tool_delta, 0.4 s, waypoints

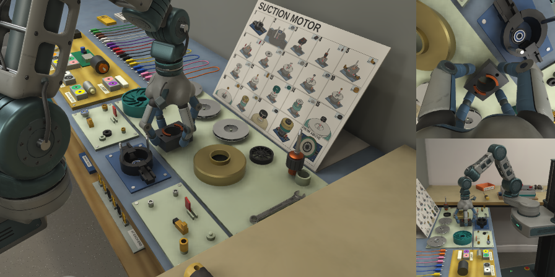R -80 508 739, 0 100 0, -63 0 78, 69, tips 0 -43 158, 47 0 158, 0 45 158, -47 0 158. Base. Camera 1349, 1 58 81, 100 -1 0

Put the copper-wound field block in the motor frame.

R500500500500500500481t500511500i501500500m500490500r500500500 B500500500
